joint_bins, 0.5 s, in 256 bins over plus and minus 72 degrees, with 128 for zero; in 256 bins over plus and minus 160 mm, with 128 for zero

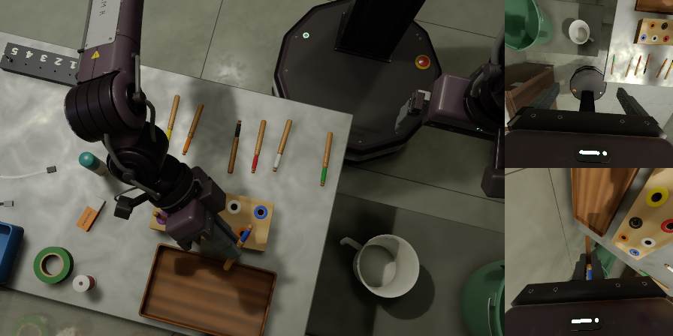R joints 60 52 -48 80 -65 12 -8, 639 -210 133, 39 67 -64, -73 -19 -65, 9. L joints 138 14 -110 94 -81 46 166, 443 26 288, 0 0 -100, 0 -100 0, 110. Torso joints 732. Camera 660 -170 913, -18 -5 -98, -24 97 0

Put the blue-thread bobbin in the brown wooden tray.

154 113 102 96 119 133 57 1 128 128 128 128 128 128 128 255 128
